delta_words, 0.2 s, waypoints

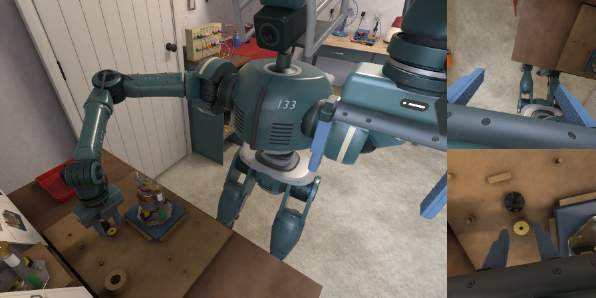R -320 592 396, 1 100 0, 58 0 81, 38. L 170 192 192, 0 100 0, -82 0 57, 110. Base. Camera 640, 1 61 79, 100 -1 0

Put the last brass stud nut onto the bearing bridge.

R down 23 tipaway 0 L right 0 B499500500
